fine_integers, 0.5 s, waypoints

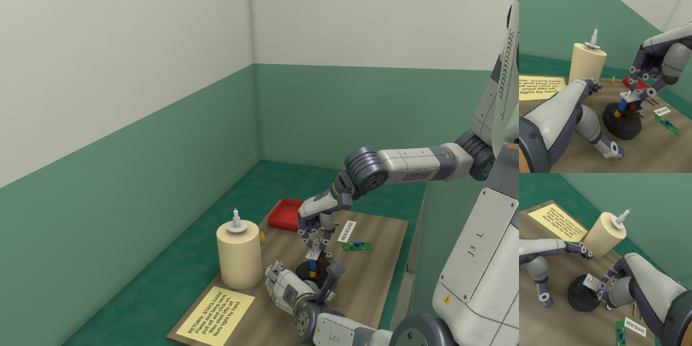R 451 -59 111, 0 0 -100, 100 2 0, 6, tips 15 31 124, 16 59 125, 7 43 73, -10 40 65, -21 39 58. L 456 -2 49, -1 -87 -50, -97 13 -20, 96, tips 15 24 116, 21 -118 116, 5 -119 118, -12 -119 114, -28 -115 94. Base. Camera 181 748 696, 40 -81 -43, -91 -42 -6
45084,-5855,11102,21980,22403,0,557,1495,3074,12421,1569,5925,12507,661,4339,7336,-985,4005,6493,-2107,3944,5830,45605,-211,4888,14087,-17980,10278,9600,1465,2373,11600,2067,-11811,11639,453,-11904,11788,-1241,-11895,11449,-2836,-11540,9393,0,0,0

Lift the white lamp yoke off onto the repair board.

45084,-5813,13447,21980,22406,1,0,1570,3709,12287,1666,5434,12423,667,4353,6756,-976,3991,5919,-2103,4051,5415,45599,-223,4866,14087,-17980,10278,9600,1469,2394,11589,2060,-11816,11634,452,-11900,11794,-1219,-11895,11373,-2835,-11551,9392,-1,-8,-3
